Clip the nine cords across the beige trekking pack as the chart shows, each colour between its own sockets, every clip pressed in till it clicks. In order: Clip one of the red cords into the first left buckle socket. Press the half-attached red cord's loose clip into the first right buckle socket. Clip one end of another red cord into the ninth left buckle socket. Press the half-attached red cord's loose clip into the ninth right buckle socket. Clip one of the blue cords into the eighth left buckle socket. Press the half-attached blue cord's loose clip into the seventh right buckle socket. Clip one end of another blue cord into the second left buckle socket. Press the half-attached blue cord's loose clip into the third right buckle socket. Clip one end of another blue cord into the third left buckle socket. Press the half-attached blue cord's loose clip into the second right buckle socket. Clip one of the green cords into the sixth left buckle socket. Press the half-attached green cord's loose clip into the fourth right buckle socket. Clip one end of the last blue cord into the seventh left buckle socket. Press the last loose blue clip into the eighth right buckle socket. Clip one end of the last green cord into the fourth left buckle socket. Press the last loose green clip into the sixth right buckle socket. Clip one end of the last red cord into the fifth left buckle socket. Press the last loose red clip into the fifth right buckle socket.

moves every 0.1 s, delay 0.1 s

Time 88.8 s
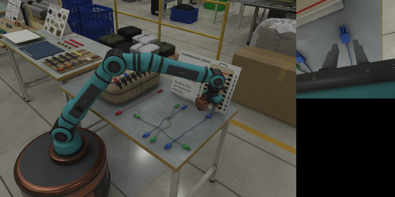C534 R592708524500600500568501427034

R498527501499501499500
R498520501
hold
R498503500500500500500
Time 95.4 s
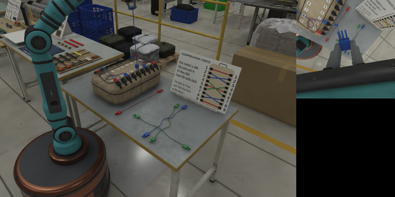C534 R478570575523597508597476510022

R476519571503491501500
R479530567503493502500
R482538564502495503500
R483541562501497504500
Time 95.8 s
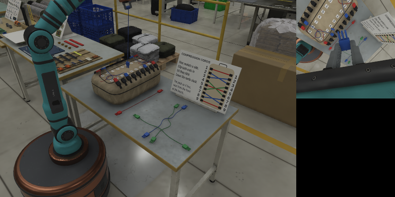C534 R470575597520597513596477519022

R484539562500499506500
R485531564498500507500
R486522566497502509500
R491517565495501508500
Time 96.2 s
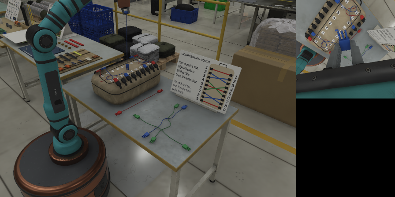C534 R466587616515598512596483520022

R499520560493499505500
R511529551490494501500
R523542542488488496500
R532554531486482492500
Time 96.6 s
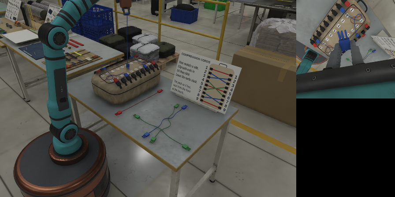C534 R466594634510599504597489524022

R537564521485479489500
R537572512482477488500
R534580505480475488500
R525586499478475489500
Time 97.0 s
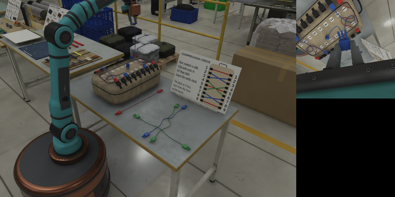C534 R477614642521597490588486546022

R514589494477477491500
R499589490478480492500
R484586488480485494500
R473580488484490495500
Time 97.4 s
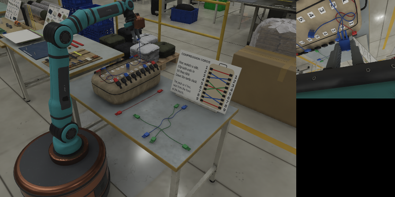C534 R481641641534590474573492568022

R465572490489495497500
R464562493493498498500
R466550497
R473535500
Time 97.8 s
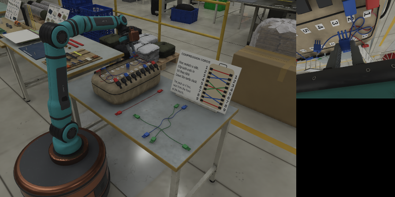C534 R470666638540585465568498573022

R483520500
R492509500500500501500
hold
hold
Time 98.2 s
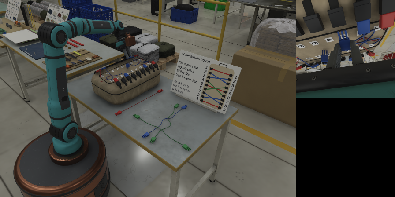C534 R466671638539585465568499573022

hold
R499498499
hold
hold
R500498498
R500498497
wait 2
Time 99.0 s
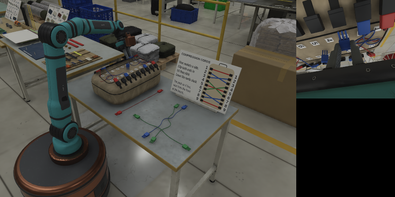C534 R466671638539585465568499573022

hold
R497501502
R494504504500500501500
R492506506
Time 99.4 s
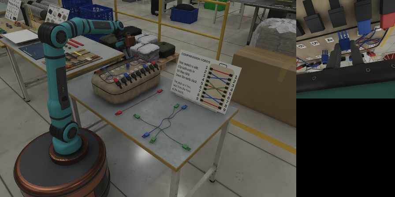C534 R466671639539585465568499573022

R491506506
R491506506
R491506507
R491506507
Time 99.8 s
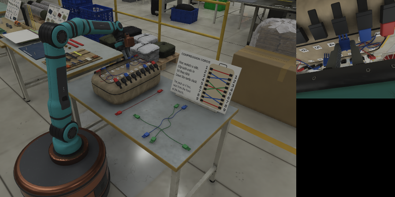C534 R464673640538585464568500573022

R492506507
R494504504
R495503503
hold
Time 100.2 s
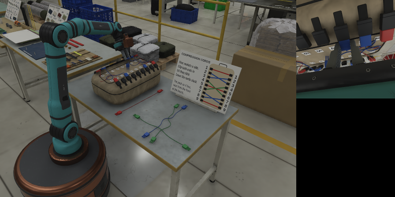C534 R462675642539585464568500573022

hold
R497501501501500501512
hold
hold
hold
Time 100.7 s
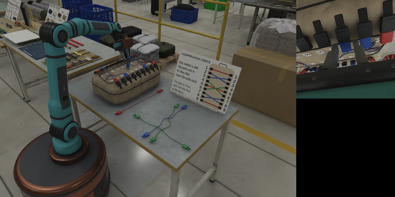C534 R461675643539585465568500573034

R498489499
R494473502500498501500
R493463500500490505500
R494464494501477512500
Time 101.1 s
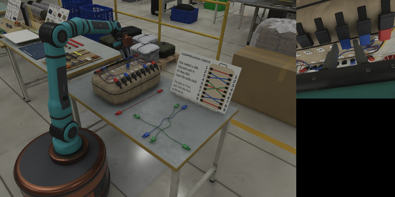C534 R460671644538586465567500574034

R498473485503465518500
R501481479505458521500
R502488476506454520500
R503491475507452517500
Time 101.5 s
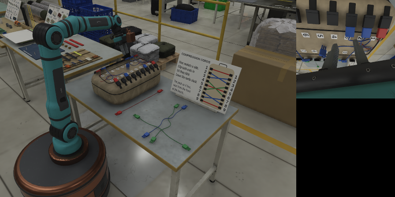C534 R460664639531593479537508592034

R503493475509451514500
R504493474510451512500
R504494474512450509500
R504495474513450506500
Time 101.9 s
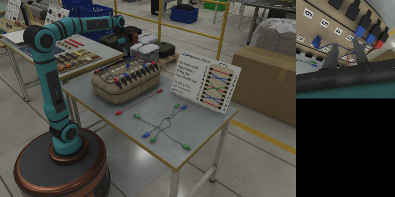C534 R461662631519598504479500598034

R504497475515450503500
R504498475516451500500
R504499475517451498500
R504500474519452495500
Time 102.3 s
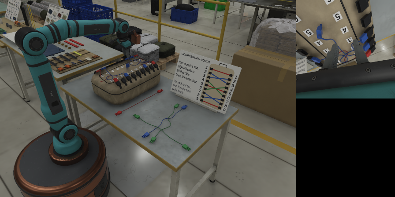C534 R462661624507596527432485572034

R504500474520452492500
R504500474522453490500
R504501474523455487500
R504500474524456485500
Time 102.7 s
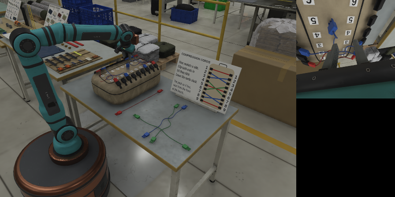C534 R464662617497589546407480532034

R504500476523461484500
R503500480520467485500
R502499485516477488500
R501499491
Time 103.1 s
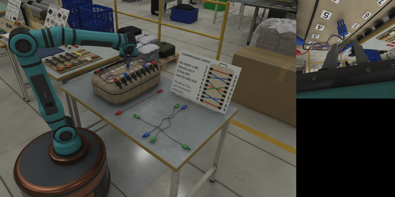C534 R465662610488577563401493489034

hold
R499499498501497499500
hold
hold
